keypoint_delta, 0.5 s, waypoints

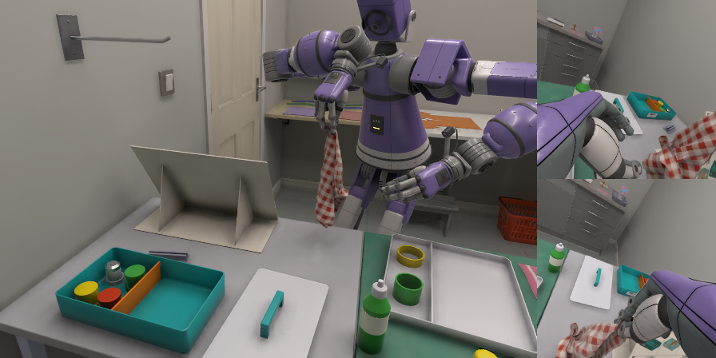R 163 235 871, 0 100 0, -65 0 -76, 0, tips 15 42 125, 24 50 126, 3 45 124, -10 43 55. L 309 366 801, -78 50 38, 44 0 90, 36, tips 15 -21 124, 24 -72 126, 6 -73 125, -10 -40 66. Base. Camera 1388, 1 40 92, 100 -2 0

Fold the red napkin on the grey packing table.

R500500500t502519493i497490496m501493497r500500500 L500499501502502503498502494t500501501i500499500m500500501r500500500 B500500500
